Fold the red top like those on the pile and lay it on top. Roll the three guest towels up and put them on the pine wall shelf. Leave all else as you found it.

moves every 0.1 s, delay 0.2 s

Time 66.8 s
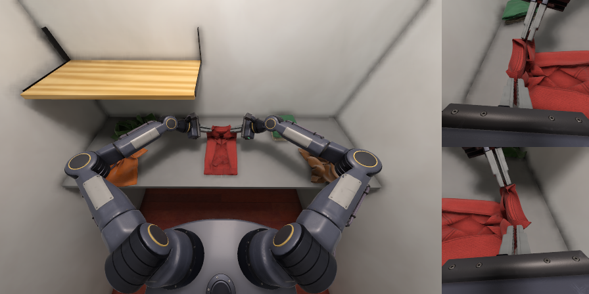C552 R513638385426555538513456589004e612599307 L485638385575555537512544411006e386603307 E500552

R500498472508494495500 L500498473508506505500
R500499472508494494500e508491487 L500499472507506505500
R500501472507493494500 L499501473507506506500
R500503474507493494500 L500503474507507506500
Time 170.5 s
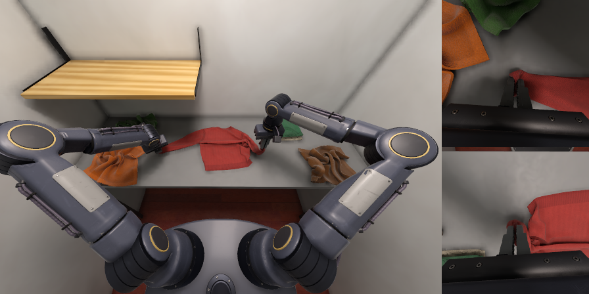C552 R550634356500600500400500495004e605567300 L413658370477590536584500554005e399556294 E500552

R514505501501511500500
R516507501500511500500
R517507502500511500500
R517508502500511500500
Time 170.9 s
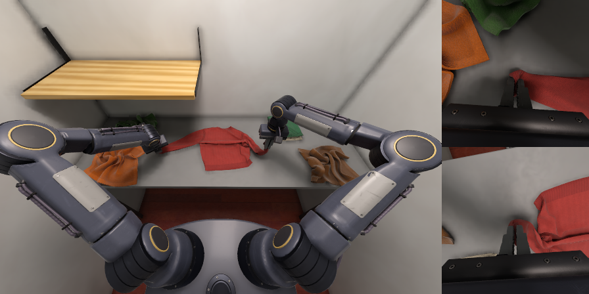C552 R557637357500600500401500513004e606567297 L413658370477590536584500554005e399556294 E500552

R518509501500511499500
R519510501500511499500
R521512502500512500500
R522513502500512500500e508508496
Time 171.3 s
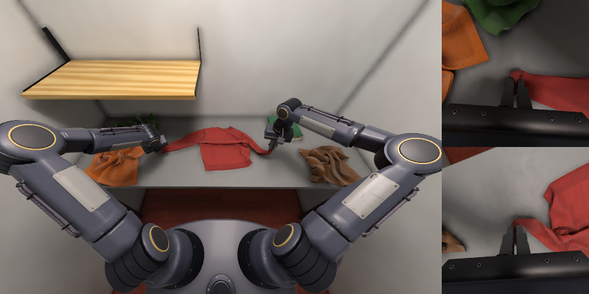C552 R564641358500600500404500528004e608567295 L413658370477590536584500554005e399556294 E500552

R523514502500511500500
R523514502501510500500
R524516502501511500500
R525517503500511500500
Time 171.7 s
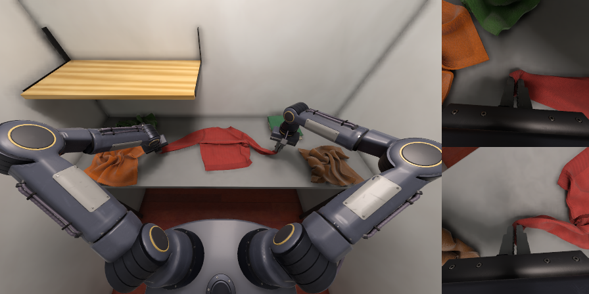C552 R572646359500600500409500541004e611570293 L413658370477590536584500554005e399556294 E500552

R526519503500511500500
R525521503500511500500
R524523502500511500500
R516515501
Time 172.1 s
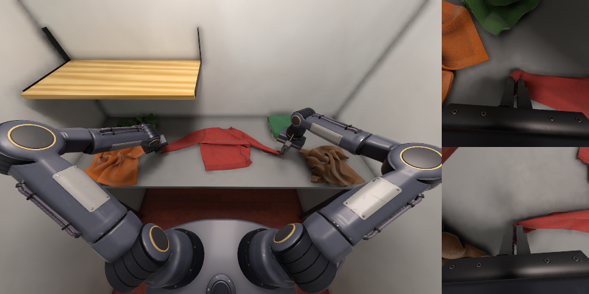C552 R584655361500600500418500557004e614573292 L413658370477590536584500554005e399556294 E500552

R507506500501503499500
hold
hold
hold
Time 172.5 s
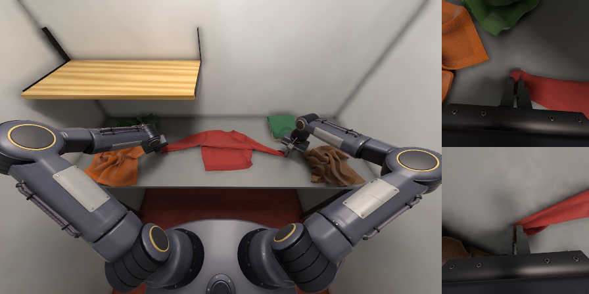C552 R588659361500600500421500562004e615575292 L413658370477590536584500554005e399556294 E500552

R500499499
R499499499500504500500e501504501 L500500500
R498498499500511500500 L501501501
R498498499500516500500 L503502501
R497497499500518500500 L503501501
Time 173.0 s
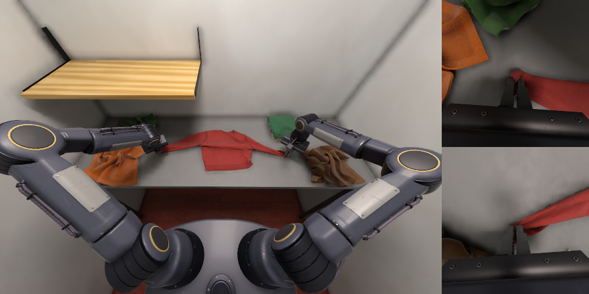C552 R587658361500600500428500569004e615575292 L413658370477590536584500554005e399556294 E500552

R497498499500518500500 L503501501
R497498499500518500500 L503501501
R497497499500518500500 L502502500500500500525
R497497499500519500500 L501501500
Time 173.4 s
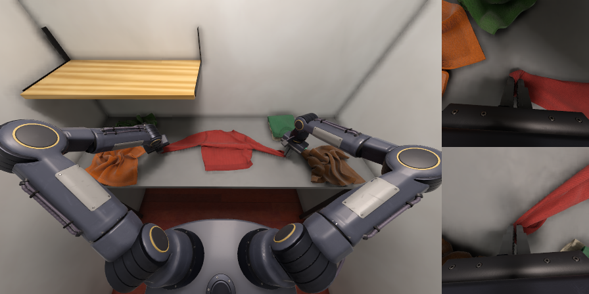C552 R586658361500600500445500583004e614573292 L414659371477590536584500554005e399557296 E500552

R498498499500519500500
R498498499500518500500 L500499499
R497498499500518500500e499499501 L500495498
R497498499500518500500 L500488496
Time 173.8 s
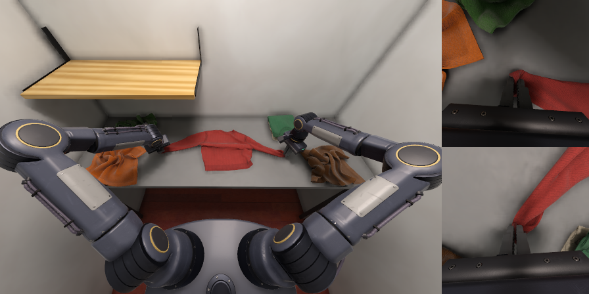C552 R585657361500600500471500596004e612571293 L415659371477590536584500554027e399557296 E500552

R498498499500518500500 L500484494
R498497499500519500500 L500483493
R497497499500518500500 L500485493
R497498499500518500500 L500488493
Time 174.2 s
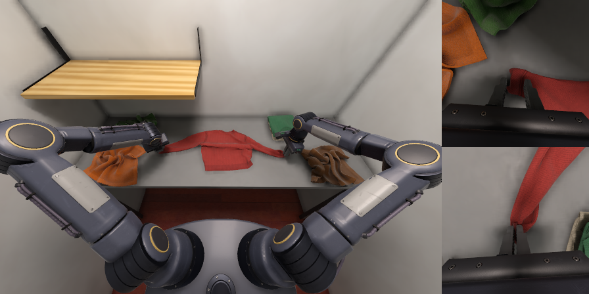C552 R584657361500600500497500600004e611570293 L415654369477590536584500554030e400554292 E500552

R497498499500518500500 L500491492500502500500
R497498499500518500500 L502494491499505500500
R497498498500518500500 L504495491498507500503
R497498498500519500500e498498501 L506496491498507499500
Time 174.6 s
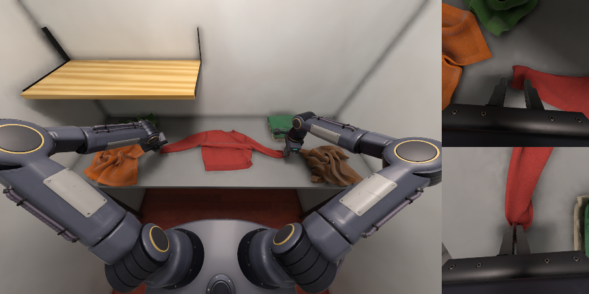C552 R583656361500600500522500597004e609567294 L415650366478590537586500551030e400550288 E500552

R497497499500519500500 L509497491498507499500
R498498499500518500500 L512497490497507499500
R498498499501514500526 L514497490497507499500
R499499499 L516497489498507499500
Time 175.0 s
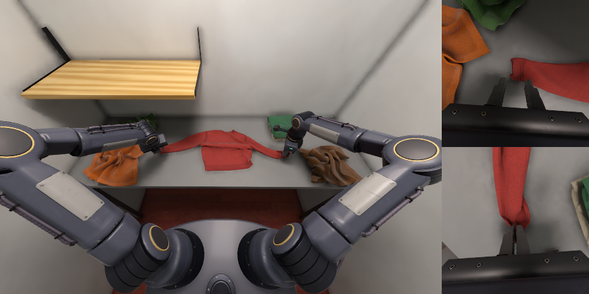C552 R582656361500600500547500588004e608566294 L419649363483592535591501542033e400549286 E500552

R499499499500502500500 L519497489498508500500
L522497489498508500500
R500494500500502500500 L524498488497507499503e500500501
R500485500501505501500 L525498488497507499500
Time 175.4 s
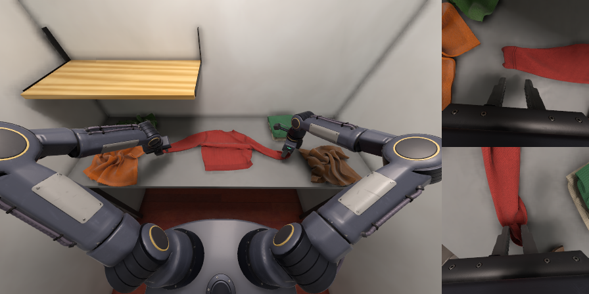C552 R582656361500600500550500587030e608565294 L427648358487593534595502532033e402547284 E500552

R499477500502507502500 L527498487497507499500
R499477499502508502500 L530498487498507499500
R500480499501508502500 L531498486498507499504
R499485499501508502500 L534499486498508499500
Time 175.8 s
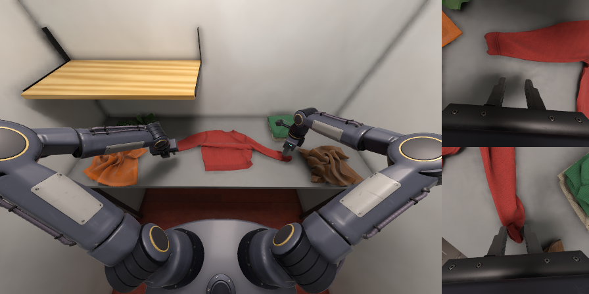C552 R582647361498600502559500581030e607561291 L439648353492594532598501522038e403547285 E500552

R499491499502509502500 L535499487498508499500
R498496499502510502500 L537499486497508499500e506504513
R497498499503512501503 L538499485497507499500e507504515
R495499498503512501500 L539499485497507499500e510504517
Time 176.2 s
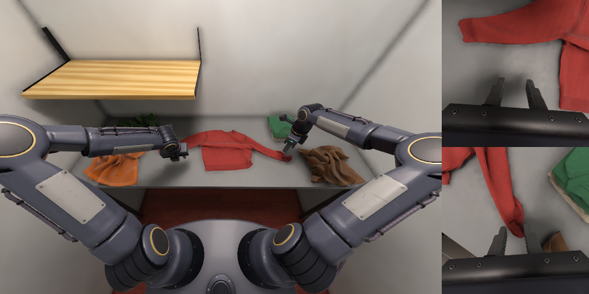C552 R581644361496600504567500574030e606559288 L452647349495595530599501512038e406547289 E500552

R492499496503512501500 L540499485498507499503e513504518
R490500494503512502500 L543499484498507499500e515505520
R488500494503512502500 L534500486498506499500
R487500493503512501500 L517500492
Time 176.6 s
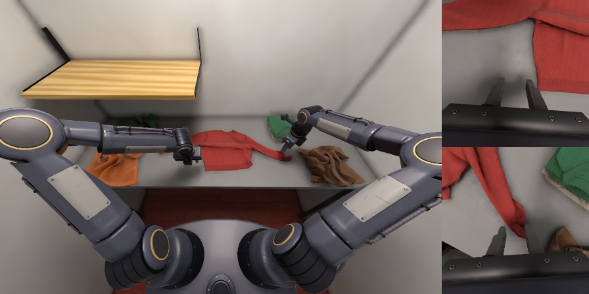C552 R578644360495599510581498559033e604556286 L470647342500597526600500501041e411548296 E500552

R484499492503512501500e496494496
R482499491502512501500e496494496 L499499500
R481500490502512502503
R480500490503512502500
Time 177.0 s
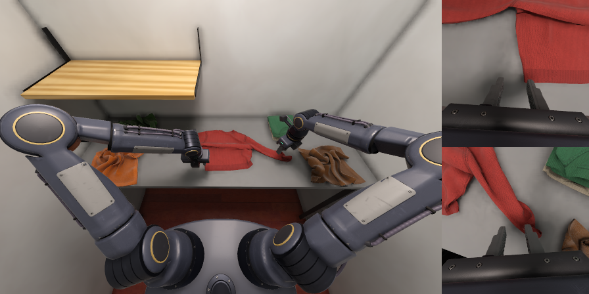C552 R572645357496599514589497546033e603552284 L473647341500597525600500500041e413549298 E500552

R478501488503512501504
R476501487503512501500
R474501487503512501500
R473501486503512501500
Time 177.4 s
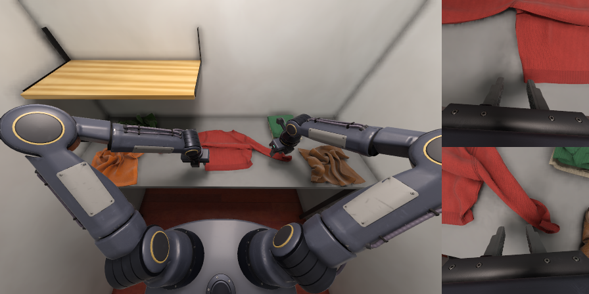C552 R564645353497598518595498530037e598548282 L473647341500597525600500500041e413549298 E500552

R472502485502512502500
R470502484503512502500
R469503484503512502503
R468503483503512501500
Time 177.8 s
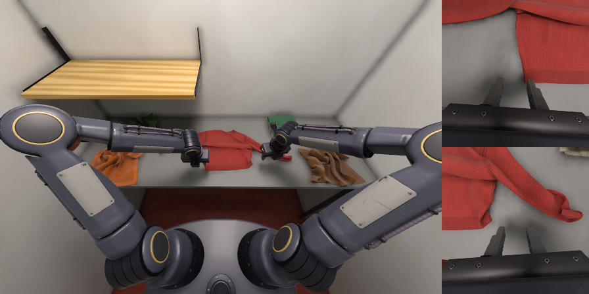C552 R551646346499597524599499511037e592544283 L473647341500597525600500500041e413549298 E500552

R475502486502510501500
R487501493
hold
hold
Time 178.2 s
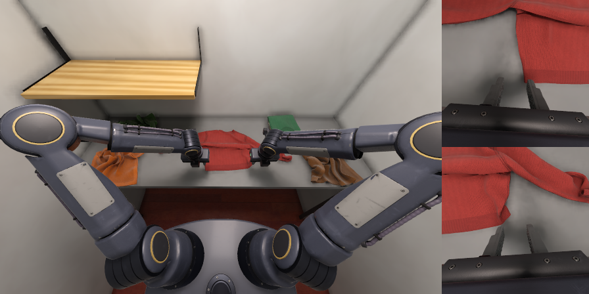C552 R543647342500597526600500500040e587542285 L473647341500597525600500500041e413549298 E500552

R501499499
hold
hold
hold
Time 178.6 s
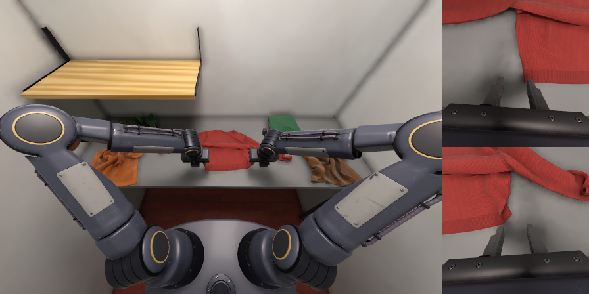C552 R543647342500597526600500500040e587542285 L473647341500597525600500500041e413549298 E500552

hold
hold
R499499499
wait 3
R496502507500502500497e502507512 L506502502500497500497
R493504515500503500500 L511504504500494500500
R492507519500503500500 L514507506500493500500
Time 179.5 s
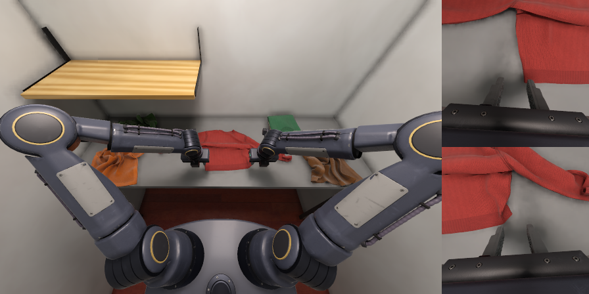C552 R542647342500597526600500500040e588543286 L473647342500597525600500500041e413549299 E500552

R493508516500503500500 L511508505500493500500
R494510513500503500494 L509509504501493500500
R496511510500503500491 L507511502501492500493
R497512507501503500500 L505513501500492500500
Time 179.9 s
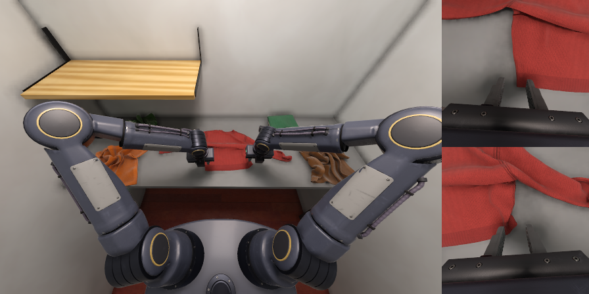C552 R539651350501597525600500495031e586547295 L478651344497597525599500511038e419552305 E500552

R498513504501503500500 L503514501500493500500
R499516502 L501516500500496500500
R500518500 L501518499
R499515499 L500515499
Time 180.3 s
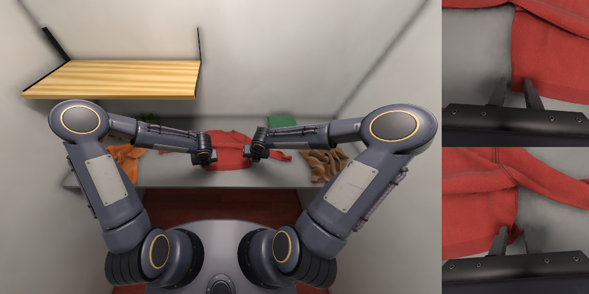C552 R538656353502597526600500491028e585550301 L480656345495597525598500520031e423555310 E500552

R500510498 L500509499
R500504499 L499504499
R500502499500500500495 L500503499500500500494
R500503499 Le498505503
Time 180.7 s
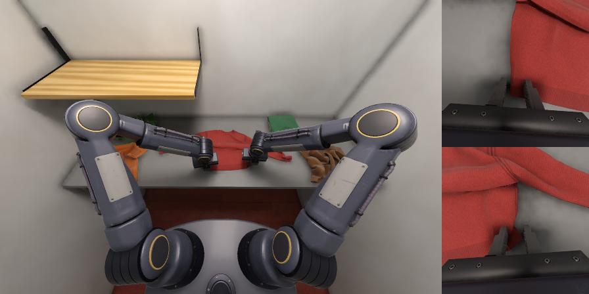C552 R538661353502597526600500491028e584552303 L480662345495597525598500520031e424557313 E500552

R499502499
L500502499
R500502499500500499495 L500501499500500501494
R500502499
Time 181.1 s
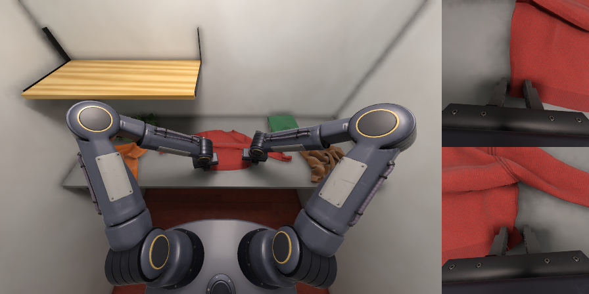C552 R538661353502597526600500491023e584552304 L480662345495597525598499520025e423557313 E500552

hold
R501502499499500500500
R500502499499500500495 L500502499500500500494
hold
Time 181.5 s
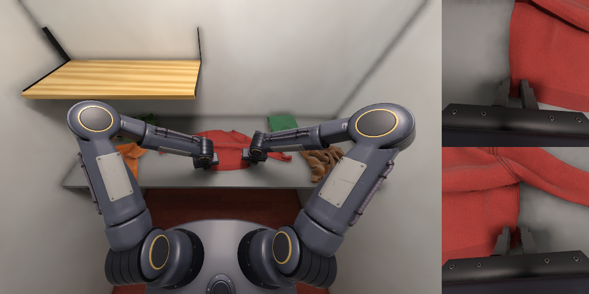C552 R538661353502597526600500492018e584552304 L481661345495597525598500520019e424557313 E500552

hold
hold
R500502499500500500493 L500501500499500500494
R500502499500500500493 L500501500499500500494
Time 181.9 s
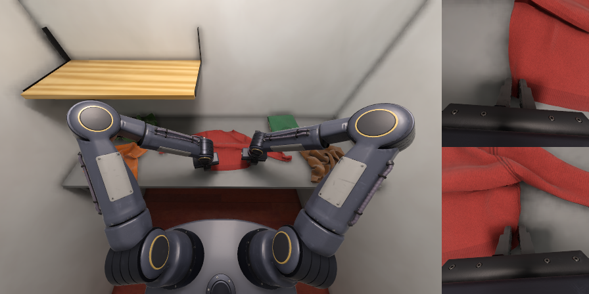C552 R537661353502597526600500492007e584552304 L481661345495597526598499520007e424557313 E500552

R500502499 L500502500
L500502499500500501495
hold
hold
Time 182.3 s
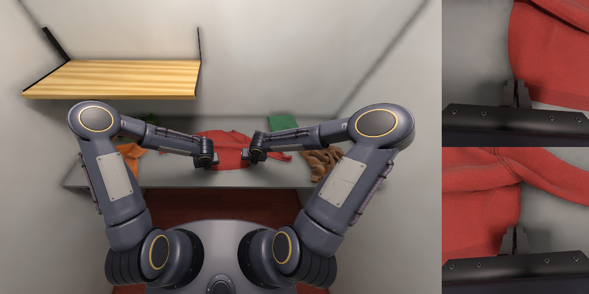C552 R537661353502597526600500492004e584552304 L481661345495597525598500520003e424558314 E500552

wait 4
R500499496 L499499498
R500496493 L498496497
R500494491 L498493496
R500493491500500500495 L498492496
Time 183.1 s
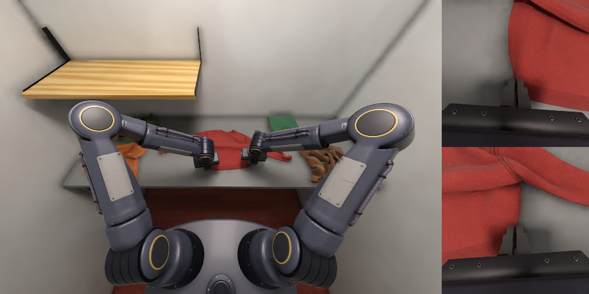C552 R537661352502597525600500492003e583552303 L481661345495597525598500520003e424557313 E500552

R500493490 L498493496
R500495490 L497496495
R500498489 L497498494499502500500
R500499488499499500500 L498499493499504500500
